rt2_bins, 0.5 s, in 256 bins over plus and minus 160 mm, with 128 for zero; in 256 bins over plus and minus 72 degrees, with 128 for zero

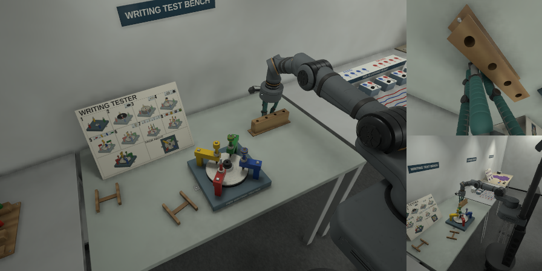R 750 -95 15, 8 0 -100, -100 0 -8, 25. Base. Camera -19 559 786, 70 -28 -66, -43 -90 -7

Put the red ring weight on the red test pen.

0 128 128 132 128 128 128 217 128 128 128
